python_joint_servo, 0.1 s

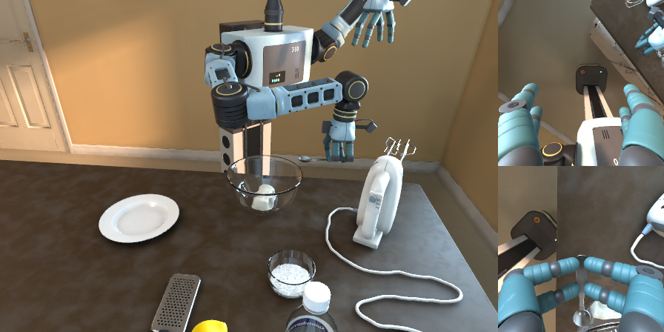R joints 78 34 -78 100 -98 100 -78, 458 -115 85, -3 -5 -100, 80 -60 1, 4, tips 19 -9 108, 19 11 109, -19 11 109, -19 -9 109. L joints 155 39 -114 103 -38 101 -32, 348 147 378, 0 0 -100, 0 -100 0, 112, tips 19 66 131, 19 -66 131, -19 -66 131, -19 66 131. Torso joints 727. Camera 960 -817 541, -69 54 -49, 62 79 0
right.servo_j([1.366, 0.592, -1.356, 1.754, -1.717, 1.753, -1.358])
right.gripper.move(0.004)
right.move_thumb(0.019, -0.009, 0.108)
right.move_index(0.019, 0.011, 0.109)
right.move_middle(-0.019, 0.011, 0.109)
right.move_ring(-0.019, -0.009, 0.109)
left.servo_j([2.713, 0.676, -1.982, 1.793, -0.669, 1.763, -0.553])
left.gripper.move(0.112)
left.move_thumb(0.019, 0.066, 0.131)
left.move_index(0.019, -0.066, 0.131)
left.move_middle(-0.019, -0.066, 0.131)
left.move_ring(-0.019, 0.066, 0.131)
torso.move(0.727)

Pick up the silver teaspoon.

right.servo_j([1.405, 0.697, -1.278, 1.786, -1.686, 1.731, -1.422])
right.gripper.move(0.000)
right.move_thumb(0.019, -0.001, 0.103)
right.move_index(0.019, -0.002, 0.099)
right.move_middle(-0.019, -0.002, 0.099)
right.move_ring(-0.019, 0.002, 0.099)
left.servo_j([2.714, 0.675, -1.982, 1.793, -0.668, 1.763, -0.552])
